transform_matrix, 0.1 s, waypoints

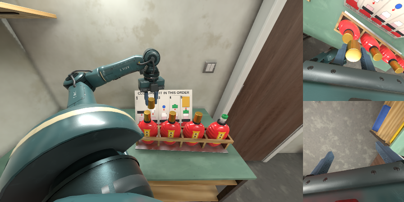R 377 -298 343, 0 0 -100, 0 100 0, 110. L 316 427 316, 0 1 -100, 96 -28 0, 35. Base. Head 56 32. Camera 79 74 592, 47 70 -54, 83 -56 0
right matrix: -1.000 0.002 0.001 0.377 0.002 1.000 -0.002 -0.298 -0.001 -0.002 -1.000 0.343; gripper: 0.110
left matrix: 0.281 0.960 -0.002 0.316 0.960 -0.281 0.005 0.427 0.004 -0.003 -1.000 0.316; gripper: 0.035
base: 0.000 0.000 0.000
head: 0.977 0.566

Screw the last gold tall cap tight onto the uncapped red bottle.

right matrix: -1.000 0.002 0.001 0.377 0.002 1.000 -0.001 -0.298 -0.001 -0.001 -1.000 0.343
left matrix: 0.038 0.999 0.000 0.381 0.999 -0.038 0.001 0.379 0.001 0.000 -1.000 0.322; gripper: 0.030
head: 0.968 0.568
